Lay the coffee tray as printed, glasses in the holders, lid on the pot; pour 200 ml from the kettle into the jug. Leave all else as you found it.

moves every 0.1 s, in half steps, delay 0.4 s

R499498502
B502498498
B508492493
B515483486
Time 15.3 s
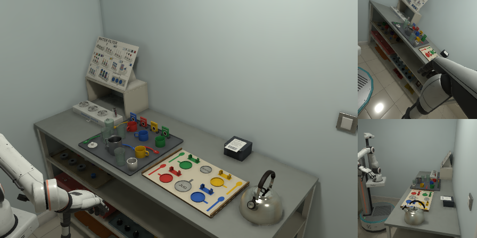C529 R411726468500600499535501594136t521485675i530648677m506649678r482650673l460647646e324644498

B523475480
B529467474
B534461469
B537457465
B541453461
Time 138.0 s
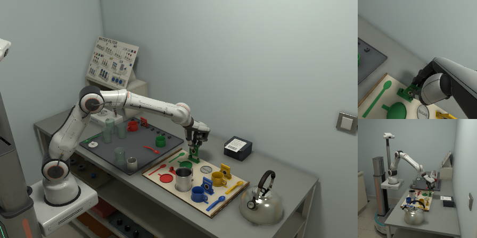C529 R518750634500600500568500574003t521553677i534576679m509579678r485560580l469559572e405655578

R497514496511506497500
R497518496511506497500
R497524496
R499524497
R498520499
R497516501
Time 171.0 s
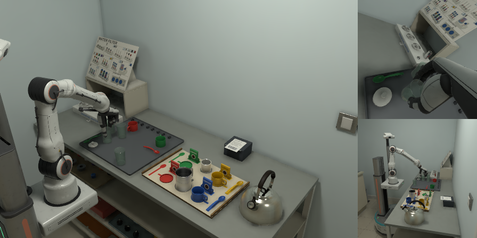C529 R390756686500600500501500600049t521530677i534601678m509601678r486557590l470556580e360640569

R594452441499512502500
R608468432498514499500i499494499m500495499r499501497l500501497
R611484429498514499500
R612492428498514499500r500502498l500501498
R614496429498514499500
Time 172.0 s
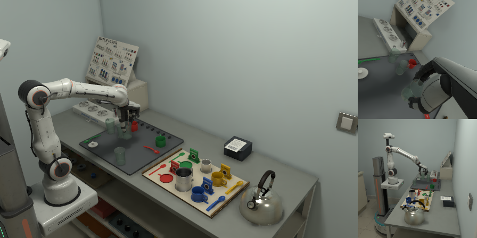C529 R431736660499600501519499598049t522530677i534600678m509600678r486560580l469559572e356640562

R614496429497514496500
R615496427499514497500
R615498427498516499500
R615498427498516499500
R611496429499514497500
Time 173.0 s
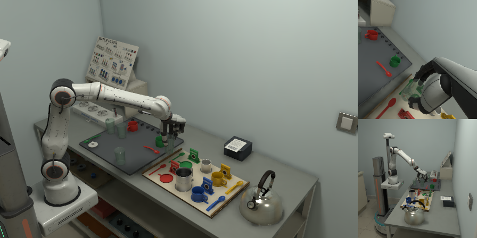C529 R495734618499600501546500589049t522530677i534600678m509600678r486561580l469559572e386645569

R605498433499514497500
R608504432499514497500
R601510436499512497500
R592518440499512497500
R568524456500510496500
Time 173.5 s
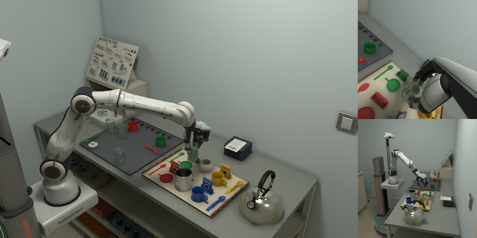C529 R521734601498600501557500582049t522530677i534600678m509600678r486561580l469559572e408655566

R540528476500506496500
R516520490
R504508497
hold
hold
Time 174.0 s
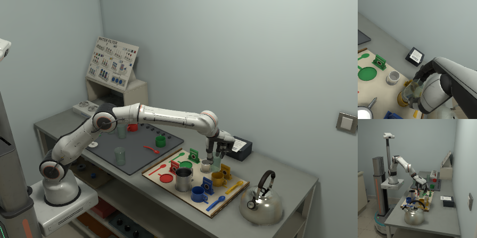C529 R544739586499600500565501576049t522530677i534600678m509600678r486561580l469559572e425670561

hold
hold
hold
R495496502
hold
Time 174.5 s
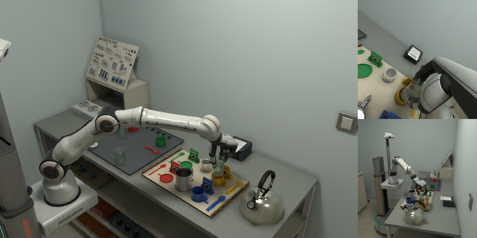C529 R546741585500600500565500576049t522530677i534600678m509600678r486561580l469559572e425671561

R495496502
hold
hold
R499510502
R501524503
R499538502
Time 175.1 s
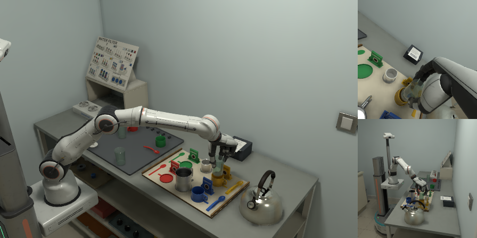C529 R545741585500600500565500576049t522530677i534600678m509600678r486561580l469559572e424670561

R497542501
R496540500
R497532501
R497520501
R497510501
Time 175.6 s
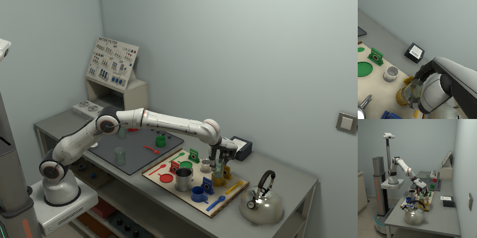C529 R546749586500600500565500576049t522530677i534600678m509600678r486561580l469559572e426672562

R496504498
hold
hold
hold
R497500501t500505499i500497499m500497499
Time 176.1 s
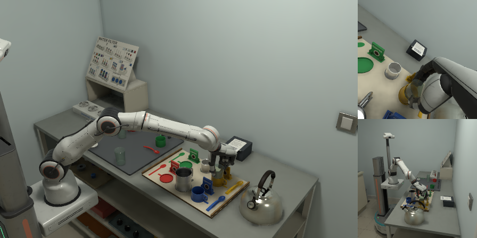C529 R546755586500600500565500576049t522530677i534600678m509600678r486561580l469559572e426672562

Rt499500500i500499500m500499500
Rt500499500i500501500m500501500
Rt500499500i500502500m500502500
Rt500498500i500503500m500503500
Rt500498500i500503500m500503500
Rt500493500i500508500m500509500r500497504l501498504
Rt500495500r500496505l500498505
Rr500497509l501498508
Rr500499507l501499506
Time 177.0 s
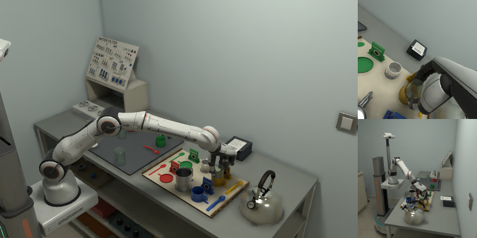C529 R546755586500600500565500576054t521527677i534603678m509603678r486561580l469559572e426672562

Rr500500506l500500504
Rl500500502
R496492498r500500503l500500502
R496482498r500500503l501500502
R498466499l501500502
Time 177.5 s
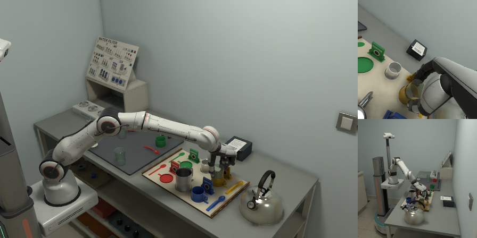C529 R546755586500600500565500576067t521522677i534610678m509611678r486557589l470556581e426672562

R497448501l501499501
R497446501l500499501
R497458501
R498478499
R498490499
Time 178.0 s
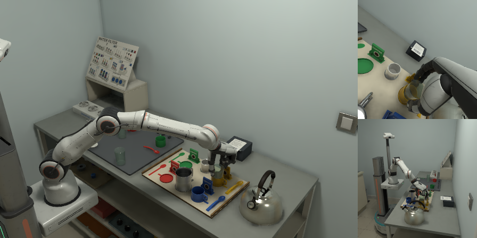C529 R546750586500600500565500576068t521522677i534611678m509611678r486557594l470556584e425671562

hold
hold
R487488504t500506500i500494500m500494500
R473478513500496500500t500512500i500488500m500489500
R444476525500490500500t500512500i500488500m500488500
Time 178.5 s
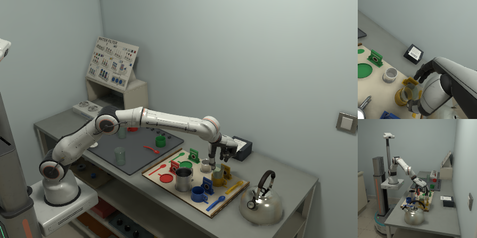C529 R546743586500600500565500576068t521522677i534611678m509611678r486557594l469555585e425671562

R419482539500486500500t500511500i500487500m500488500
R396488547500484500500t500510500i500494500m500495500
R386494554500482500500t500503500i500494500m500495500
R384500554499480502500t500503500m500496500
R384502554499480502500t500501499i499497499m500498499r500500499
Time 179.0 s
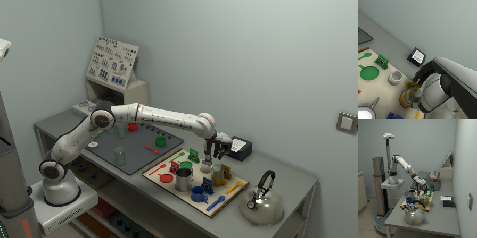C529 R535739591500600500560500580041t521535677i534597678m509597678r486557594l469555585e416662563

R383502556501480503500t501507499i499497499m500497499r500500497l501501498
R380502557501480503500t500501500i499500500m500499500r499500500l501500500
R377502558500478504500t500503500i500499500m500498500r500500499l501500499
R377502558500478504500t499498501i500502501m500500501r500500502l500500501
R377504558501478503500r500500501l500500501
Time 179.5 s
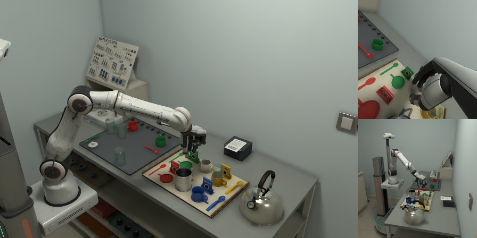C529 R505739607502600500545499589028t522542676i533590677m509592677r486557593l470555584e394648567

R380504557501480503500t500499500m500501500
R380504557501480503500
R377504558501478503500
R380502557501478503500
R383502556500480504500
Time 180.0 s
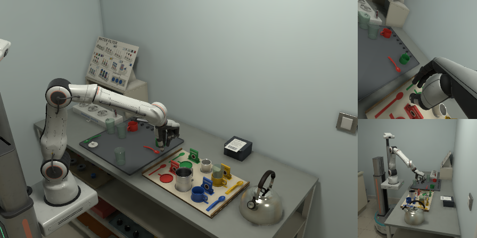C529 R469741624501600500526500597028t521542677i533591678m509591678r486557594l470555585e373641568

R383504556500480504500
R380504557503478504500
R377504558503478504500
R383504556501480503500
R383504556501480503500
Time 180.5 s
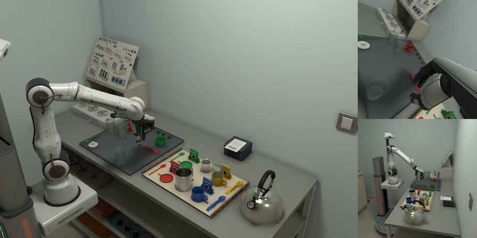C529 R440742639501600499509501600028t521542676i533591678m509591678r486557594l470555585e355640563

R380502557503480504500
R380504557503480504500
R380506557503478504500
R382512558504478502500
R385522555504480502500
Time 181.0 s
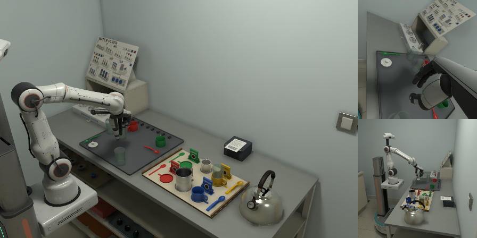C529 R408743655501600499489501599028t521542676i533591678m509591678r486557594l470555585e348641554

R399538547503484504500
R420550537503486504500
R452548522
R479536509
R496518503
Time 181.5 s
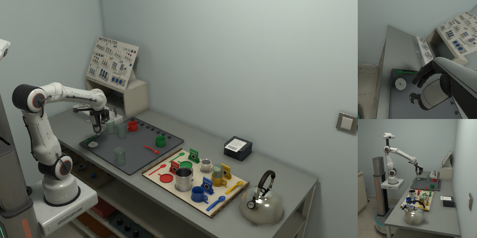C529 R377749670501600499471501596028t521542676i533591678m509591678r486557594l470555585e354641554

hold
R502498501502498501500
R500498500
hold
hold
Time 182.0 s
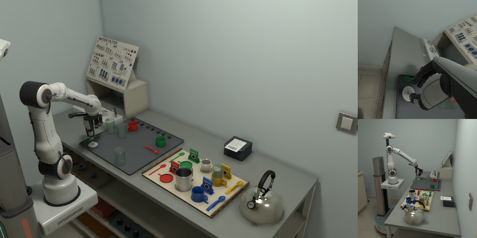C529 R370757673500600500468500595028t521542676i533591678m509591678r486557594l470555585e356640560

hold
R504500497
hold
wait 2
R503514499
R503530499
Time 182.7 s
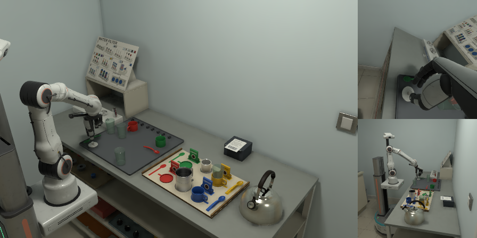C529 R371757673500600500467500594028t521542676i533591678m509591678r486557594l470555585e356640560

R502540501
R502540501500502500500
R503534499
R501524498
R499512497
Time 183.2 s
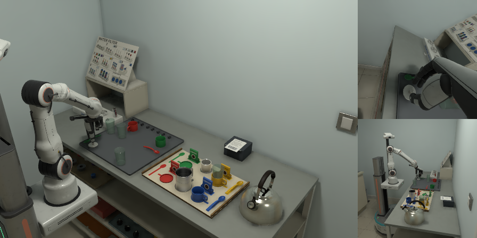C529 R371763674500600500467500594028t521542676i533591678m509591678r486557594l470555585e358640564

hold
R501502498
Ri501500499
hold
hold
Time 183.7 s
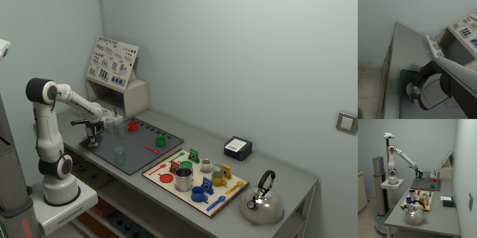C529 R371768674500600500467500595028t521542676i533591678m509591678r486557594l470555585e359640568

hold
Rt500502500i500499500m500498500
Rt500504500i500497500m500496500
Rt500504500i500497500
Rt500504500i500497500m500496500
Rt500499500i500497501m500496501
Rm500496501
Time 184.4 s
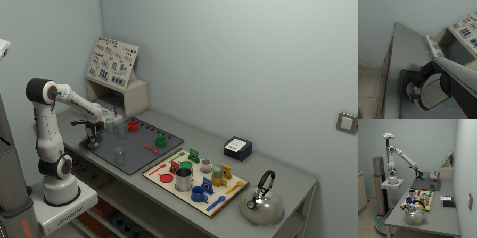C529 R371769674500600500468500595026t522543676i534591677m509590677r486557594l470555585e359640568

Ri500496500m500495500
Ri500495500m500494500
Ri500495500m500495500
Ri500495500m500495500
Ri500494500m500495500
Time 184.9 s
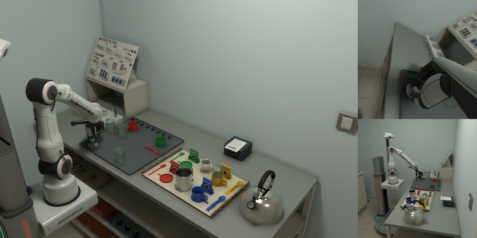C529 R371768674500600500468500595019t521544677i534586678m509583678r486557594l470555585e359640568

Ri500494500
Ri500494500m500500499
Rt500505499i499498499m500498499r500500499l500500499
Rt501512497i498496497m499494497r500500496l500501497
Rt502518495i497493496m499491496l501501496
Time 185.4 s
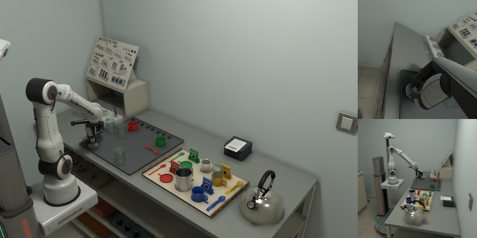C529 R371768674500600500468500595012t521544677i534579679m509576678r486557594l470555585e359640568

Rt501516495i498492496r500500496l501501496
Rt501516496i498491497r500500496l501501496
R502498496m500493497r500500496
R502486496r500501496l501501497
R504472497i498490496r500501496l500501497
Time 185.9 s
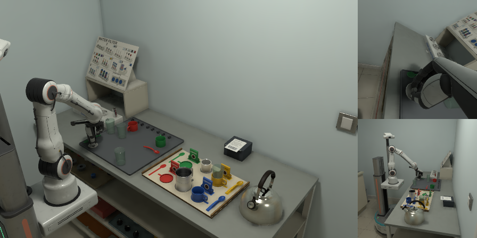C529 R371768674500600500468500595005t522549675i533577678m508573677r486557590l470556581e359640568

R517460493500502500500
R537460485500504500500m499492496r500501496l500501497
R570466473500508500500
R599472461499512502500t501516495i497488496r499501497l500501497
R618478456499514502500
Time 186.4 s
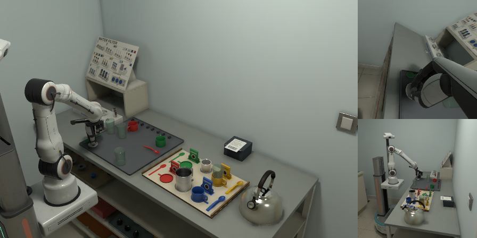C529 R372765674500600500468500595004t522550676i534577678m509573677r486558584l470558576e358640564

R623484454498514499500m500496499r499502499
R626490453496516498500
R626492453496516498500
R629492452497516496500
R626490453499516497500
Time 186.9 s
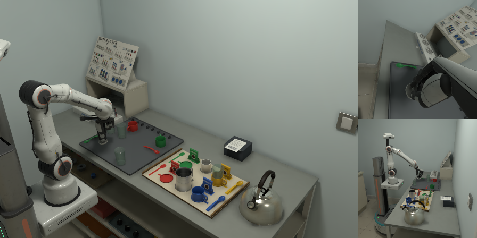C529 R395757665499600501477498597002t521550676i534577678m508569676r486559580l469559572e356640561

R624492452498514499500
R624492452496514498500
R629492452497516496500
R626490453497516496500
R624490452497516496500
